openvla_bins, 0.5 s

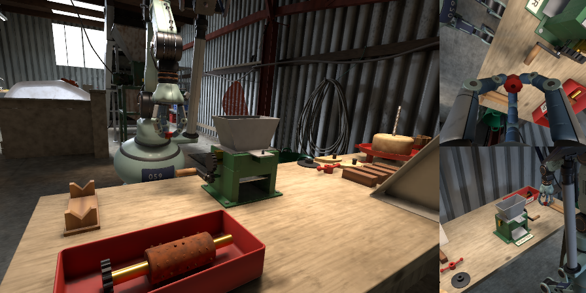R -163 -43 709, -5 98 20, 49 20 -85, 25, tips 0 -20 146, 18 10 146, -18 11 146. Base. Camera 314, 5 -97 -22

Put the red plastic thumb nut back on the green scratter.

220 86 164 130 128 127 19 128 128 128 128 128 128 128 128 128 128 128 128
